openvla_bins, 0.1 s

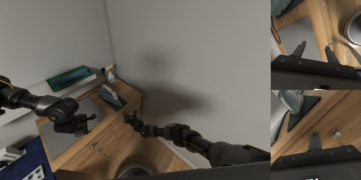R -99 231 858, -59 -21 78, 81 -4 59, 0. L -304 231 586, -5 38 92, 27 89 -36, 66. Base. Head -5 45. Camera 1575, 0 -71 -71

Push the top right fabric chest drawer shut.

128 128 128 128 128 128 0 128 128 128 128 128 128 153 128 128 128 128 128
